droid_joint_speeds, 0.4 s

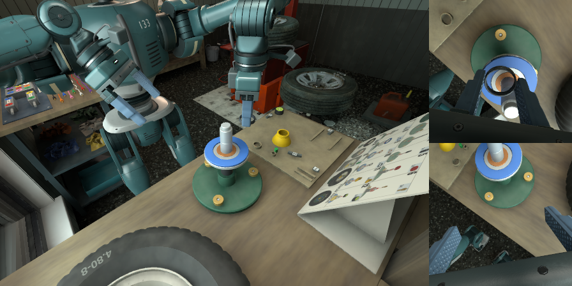R joints 101 45 -76 140 -92 74 -132, 328 -50 291, 33 42 -84, 78 -63 -1, 110. L joints 111 34 -103 96 -73 87 -80, 471 141 247, 0 0 -100, 65 -76 0, 40. Torso joints 435. Base. Camera 767 -158 526, -63 41 -66, 59 80 -6

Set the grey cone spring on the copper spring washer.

[0.00, 0.00, 0.00, 0.00, 0.00, 0.00, 0.00, 0.00, 0.04, -0.26, 0.11, 0.00, 0.09, 0.03, 0.27, 0.66, 0.000, 0.000, 0.000, 0.000]
